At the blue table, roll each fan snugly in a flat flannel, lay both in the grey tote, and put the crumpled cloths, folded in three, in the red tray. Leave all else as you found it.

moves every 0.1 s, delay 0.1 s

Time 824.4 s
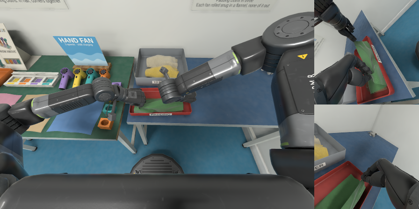C557 R535619339500596528594491533000t515547624i525548625m506548625r489543556l478542551e577536314 L478626332500596528401504487000t515461624i523450625m506453625r490457556l478458551e385577283 E500555

R500502511496499499500 L500500508497500500500
R500503510496499500500 L501502508497500500500
R501504510497499500500e504506500 L501502508496500500500
R501504510497499500500e504507500 L501502509496500500500
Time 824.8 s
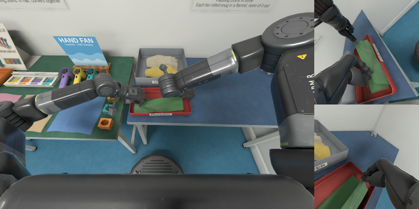C557 R535620344500597523593492535000t515547624i525548625m506548625r489543556l478542551e577536315 L478627336500597523401503487000t515461624i523450625m506453625r490457556l478458551e387577286 E500555

R501505510497498500500 L501502508497500500500
R501505507497499500500 L501503506497500500500
R501503505498499500500 L500502504
L500500502499500500500
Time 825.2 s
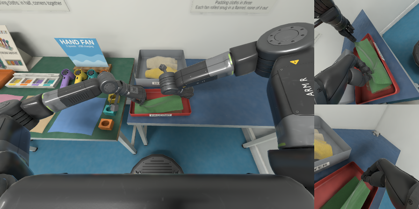C557 R535624348500598519593493537000t515547624i525548625m506548625r489543556l478542551e577540315 L478630340500598519401503487000t515461624i523450625m506453625r490457556l478458551e389578288 E500555

hold
R500499499500500500500
hold
hold
hold
